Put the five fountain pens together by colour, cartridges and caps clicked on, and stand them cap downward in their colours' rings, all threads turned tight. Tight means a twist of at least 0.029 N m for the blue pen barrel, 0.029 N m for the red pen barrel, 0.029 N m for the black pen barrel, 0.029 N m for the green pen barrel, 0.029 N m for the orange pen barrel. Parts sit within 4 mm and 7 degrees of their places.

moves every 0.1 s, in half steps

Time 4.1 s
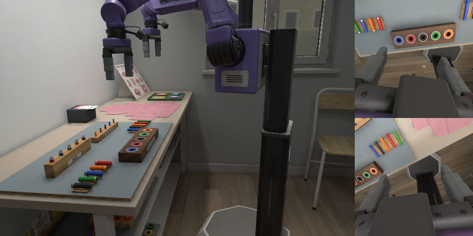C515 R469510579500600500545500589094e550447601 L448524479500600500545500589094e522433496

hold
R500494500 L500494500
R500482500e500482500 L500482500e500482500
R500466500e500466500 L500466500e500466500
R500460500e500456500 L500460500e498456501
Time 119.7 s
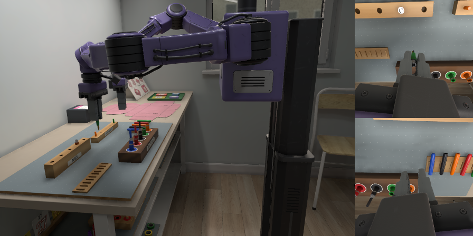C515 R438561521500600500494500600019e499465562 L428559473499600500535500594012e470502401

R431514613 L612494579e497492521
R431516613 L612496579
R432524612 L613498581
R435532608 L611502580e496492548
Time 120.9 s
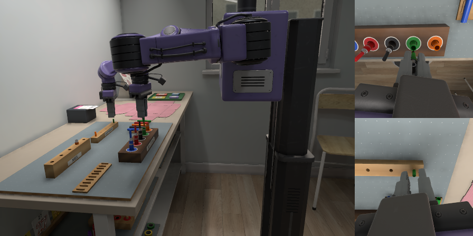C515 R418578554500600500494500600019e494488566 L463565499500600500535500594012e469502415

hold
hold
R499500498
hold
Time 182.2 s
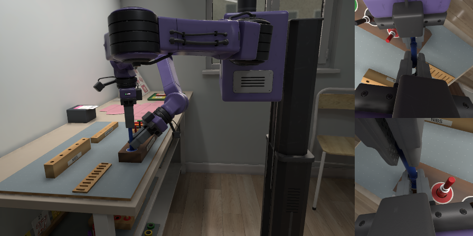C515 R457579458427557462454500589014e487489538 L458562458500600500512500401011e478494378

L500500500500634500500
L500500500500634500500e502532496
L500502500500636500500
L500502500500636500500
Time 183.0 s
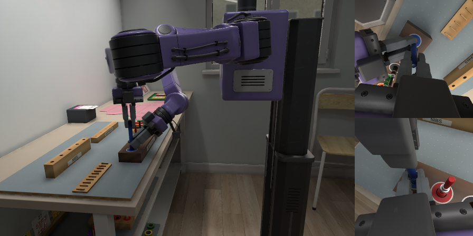C515 R457579458427557463455500589014e487489537 L457562458500600500401500485012e479503377

L500502500500600500500
L500500500500560500500
hold
hold
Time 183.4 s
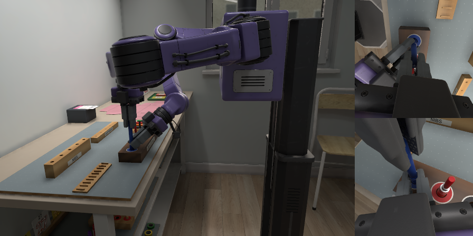C515 R457579458427557463455500589014e487489537 L457562458500600500404500529012e479505377

hold
R500500500500500500512 L500500500500500500512
hold
hold
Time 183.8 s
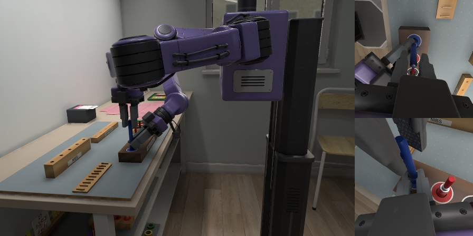C515 R457579458427557463455500589014e487489537 L458562458500600500404500529024e479505377

hold
hold
hold
R501498502
R512486507 L500486500500488500500
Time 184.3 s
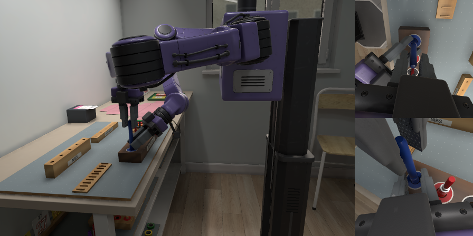C515 R457579458427557463454500589026e487489537 L457562458500600500404500530024e479505377

R526470514 L500466500500470500500e499482496
R530444516503502493500 L499446491500456500500e502468489
R527422518509506485500 L497434478500450500500e508462480
R514404522514512474500 L494442447500450500500
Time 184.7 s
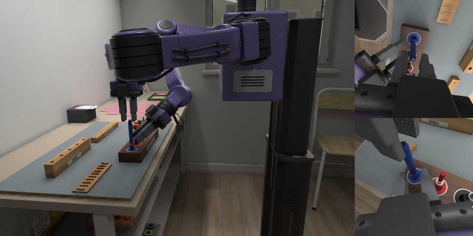C515 R461572460429560464455500589026e488482540 L457555457500600500401500510024e479501376

R505396530517516465500 L488460417500448500500
R501402542518518459500 L488484412500448500500
R498412554517518457500 L491500429500446500500
R496430570516518456500 L495506460499428498500
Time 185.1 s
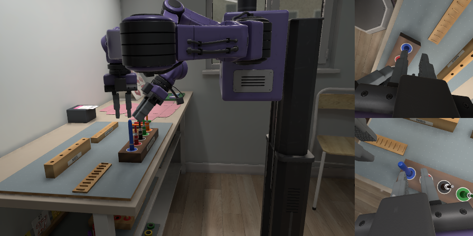C515 R462556467440577478464499593026e496462545 L455550444500600500402500480024e486497366

R493444584514520455500e550446561 L498506482499402498500e511490488
R490462598512520453500e540476572 L498502497499380498500e503484498
R487476607512520453500e530500578 L498502501500370500500
R486492617512518453500e523516583 L498500501498366501500
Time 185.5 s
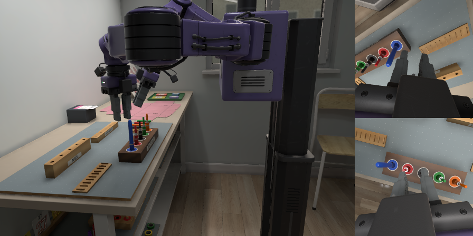C515 R461548482460591489474500597026e503455556 L455551441500600500431500427024e488494364

R483504626510518453500e520528581 L500500500498364501500
R484518635508518454500e517536577 L500500500500364500500
R483526641508518454500e515540569 L500500500500364500500
R482532644506518455500e512544562 L501500502500366500500
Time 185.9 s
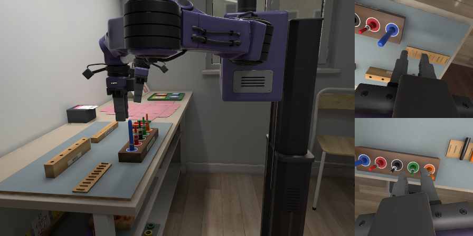C515 R458550503484599497484500599026e507460569 L455551441500600500502500400024e488490364

R482534644506518455500e508546552 L500498500500366500500
R481538642505518456500e503546541 L500500500500366500500
R483540641505518456500e497546528 L500500500500364500500
R482542636504518455500e489548517 L500500500499364498500
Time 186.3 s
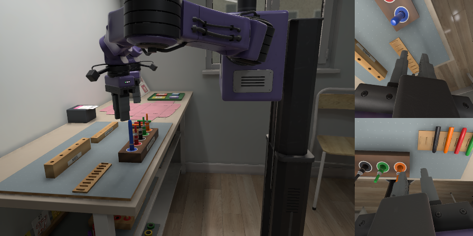C515 R455556526509600500494501600026e508468577 L455551441500600500572500430024e488486365

R484546633504518455500e480552506 L500500500500366500500
R486554624501518454500e471560495 L500498500500366500500
R488562613499518455500e459568482 L500500500500366500500
R492576596498518453500e452584467 L500500500500364500500
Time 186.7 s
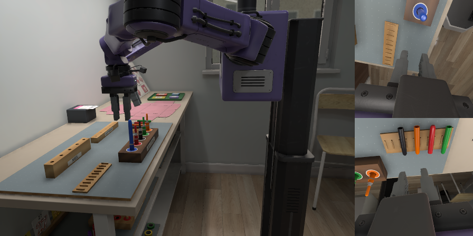C515 R452564548535594498505501600026e504478578 L455551442500600500600500500024e488482366

R493586577497518456500e449600455 L500500500500364500500
R497588550497514463500 L500500500500366500500
R499578524498510475500 L500500500500368500500e503472508
R502554506 L500498500500400500500
